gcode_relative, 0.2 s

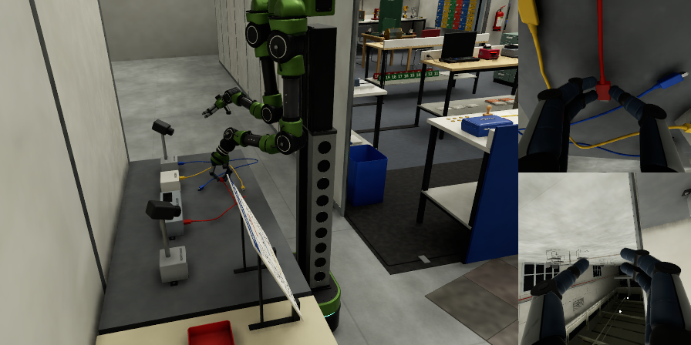R 346 -594 231, 76 -31 -57, 38 93 -1, 45, tips 0 -32 146, 12 31 147, -12 30 147. L 344 -73 43, 1 -15 -99, 100 8 0, 15, tips 0 14 144, 12 -19 146, -12 -16 147. Base. Camera 511 1711 899, -18 -89 -42, -98 21 -3

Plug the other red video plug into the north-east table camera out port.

T1 G91 G1 X0.3 Y-0.2 Z-0.2 A0.0 B0.0 C0.0 S45.1
T2 G91 G1 X0.2 Y39.9 Z20.4 A-0.3 B-1.5 C7.0 S0.1
